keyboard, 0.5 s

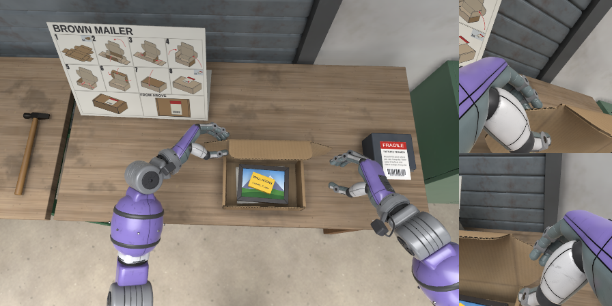R 255 720 172, -56 79 24, 16 -18 97, 40, tips 15 19 124, 21 74 125, 4 75 125, -13 75 122. L -15 756 262, 90 43 1, 2 -2 -100, 31, tips 15 -23 124, 21 -70 125, 5 -68 125, -13 -69 122. Base. Camera 1784, 0 95 30, 100 0 0

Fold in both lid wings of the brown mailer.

R> d32 f7 w67 k8 q4 j18 x1 L> a19 s1 q1 j9 x1 middle -1 -1 0
